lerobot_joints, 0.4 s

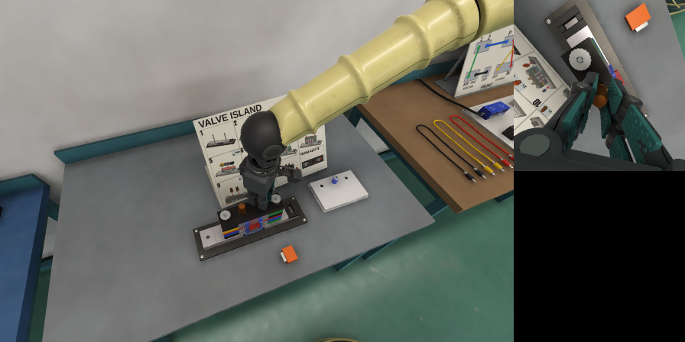R joints 133 45 35 115 -70 -60 -134, 666 -274 1014, 1 0 -100, -8 100 0, 16. Torso joints 685. Base. Camera 527 -21 1544, 30 -49 -82, -85 -53 2
{"j1.pos": 133.5, "j2.pos": 45.2, "j3.pos": 34.6, "j4.pos": 115.5, "j5.pos": -70.2, "j6.pos": -59.9, "j7.pos": -134.3, "grip.pos": 14, "t1.pos": 685.5, "forward.pos": 0.0, "left.pos": 0.0, "turn_left.pos": 0.0}

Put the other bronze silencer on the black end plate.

{"j1.pos": 130.8, "j2.pos": 47.2, "j3.pos": 37.6, "j4.pos": 115.5, "j5.pos": -72.9, "j6.pos": -61.5, "j7.pos": -164.3, "grip.pos": 0, "t1.pos": 685.8, "forward.pos": -0.1, "left.pos": 0.0, "turn_left.pos": 0.0}
